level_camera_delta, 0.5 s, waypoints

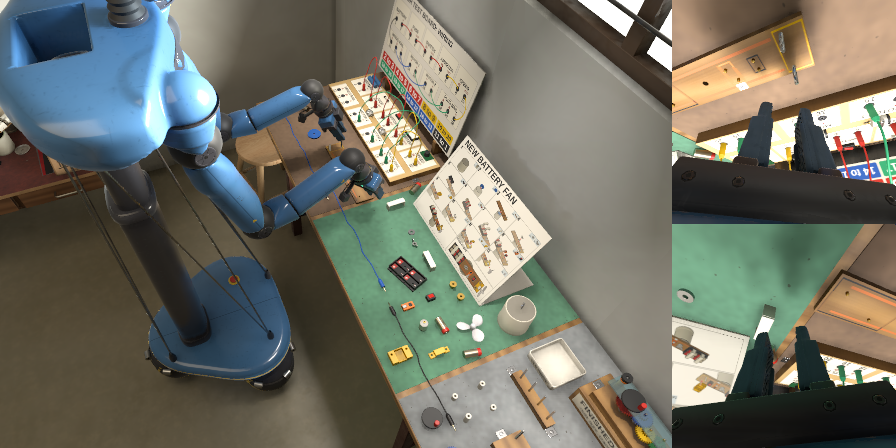R 132 1244 1076, 37 90 25, -78 16 60, 25. L 23 1244 1351, 43 90 9, 14 -16 98, 25. Base. Camera 1339, 0 80 61, 100 0 0

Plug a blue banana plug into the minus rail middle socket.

R509489309455472511500 L450489462523528539500 B500500500
